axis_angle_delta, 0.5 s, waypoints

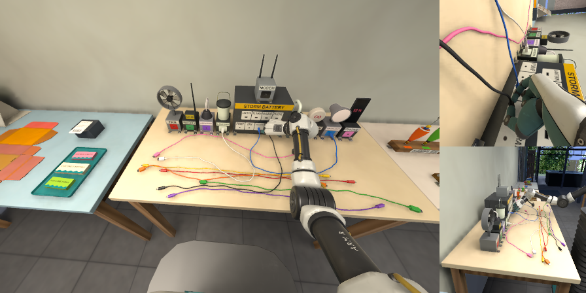R 720 -212 46, 74 -2 -67, 3 100 1, 2, tips 19 34 107, 19 57 108, 7 45 62, -11 43 55, -22 42 50. Base. Camera 95 3 582, 67 6 -74, 8 -100 -1

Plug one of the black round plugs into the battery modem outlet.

position: 0.6 -0.3 0.1; rotation: -0.64 -0.26 -0.72 0.2; gripper: 0.0; thumb: 0.2 2.1 -1.3; index: 0.3 -2.0 -1.4; middle: 0.0 0.0 0.0; ring: 0.0 0.0 0.0; little: 0.1 -0.1 0.1
base: 0.0 0.0 0.0
